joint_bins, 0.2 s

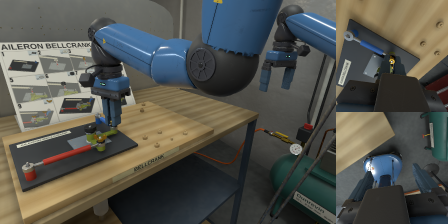R joints -3 -1 114 0 -113 4, 417 -195 132, 0 0 -100, 0 -100 0, 94. L joints 24 4 98 0 -102 -73, 429 372 76, 0 0 -100, -75 -66 0, 13. Torso joints 815. Camera -108 415 308, 87 -33 -37, -35 -94 2

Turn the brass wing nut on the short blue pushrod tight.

128 128 128 128 128 128 255 128 128 128 128 128 36 0 128
